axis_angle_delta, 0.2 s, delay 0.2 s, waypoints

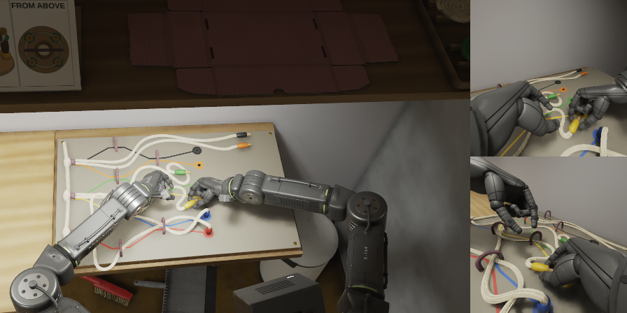R 580 -18 15, -17 55 -82, 96 29 0, 3, tips 13 31 105, 13 55 105, 5 37 56, -8 35 49, -18 34 45. L 594 46 77, -8 -60 -80, -99 14 0, 10, tips 13 -23 104, 13 -56 105, 5 -36 62, -8 -34 56, -18 -33 50. Base. Camera -134 275 1385, 50 -27 -82, -28 -95 14

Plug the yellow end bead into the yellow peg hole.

right position: 0.7 -0.2 1.6; rotation: 0.00 0.01 -1.00 6.0; gripper: 0.1; thumb: 0.0 0.5 -0.1; index: 0.0 -0.5 -0.1; middle: 0.0 0.0 0.1; ring: 0.0 0.0 0.1; little: 0.1 0.0 0.1
left position: 2.4 -2.1 -1.0; rotation: -0.99 0.13 0.00 7.5; gripper: 0.8; thumb: 0.0 -0.2 0.0; index: 0.0 0.2 0.0; middle: 0.0 -0.1 0.0; ring: 0.0 0.0 0.0; little: 0.0 0.0 0.0
base: 0.0 0.0 0.0
